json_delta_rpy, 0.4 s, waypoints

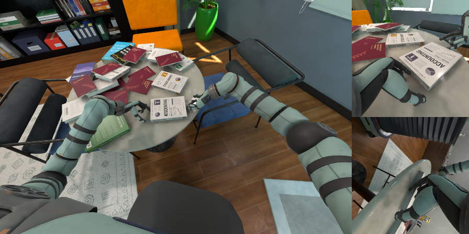R 575 54 768, 42 69 -60, -90 40 -18, 39, tips 13 3 104, 13 73 106, 5 37 62. L 459 253 768, -11 -66 -74, -99 1 14, 40, tips 13 -3 104, 11 -74 105, 5 -36 62. Base. Head 13 46. Camera 186 20 1265, 49 16 -86, 22 -97 -5

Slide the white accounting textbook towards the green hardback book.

{"right": {"position": {"x": -13.0, "y": 34.2, "z": -0.9}, "rotation": {"roll": 0.2, "pitch": 0.0, "yaw": 5.4}, "grip": 0.58, "thumb": {"thumb_x": 0.1, "thumb_y": 0.5, "thumb_z": -0.1}, "index": {"index_x": -4.2, "index_y": 17.1, "index_z": -4.1}, "middle": {"middle_x": 0.0, "middle_y": 0.8, "middle_z": -0.1}}, "left": {"position": {"x": -28.9, "y": 13.5, "z": -1.3}, "rotation": {"roll": -0.5, "pitch": 0.0, "yaw": 4.6}, "grip": 0.52, "thumb": {"thumb_x": 0.1, "thumb_y": 0.2, "thumb_z": -0.2}, "index": {"index_x": 6.7, "index_y": -4.7, "index_z": 0.0}, "middle": {"middle_x": 0.0, "middle_y": 0.0, "middle_z": 0.8}}, "base": {"forward": 0.0, "left": 0.1, "turn_left": 0.0}}
